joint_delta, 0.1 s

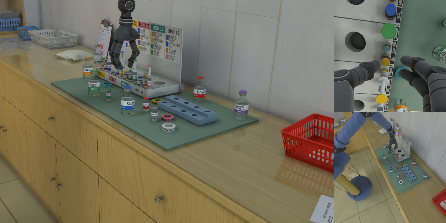R joints -22 133 -19 111 -35 24 -17, 551 -687 124, -3 3 -100, -78 62 4, 39, tips 0 -31 177, 15 30 178, -15 30 178. Torso joints 662. Base. Camera -1156 -1157 544, 93 14 -34, 17 -99 4

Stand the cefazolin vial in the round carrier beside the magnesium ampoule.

R571519445549505489440501t500499500i500501500m500500500 B500500500
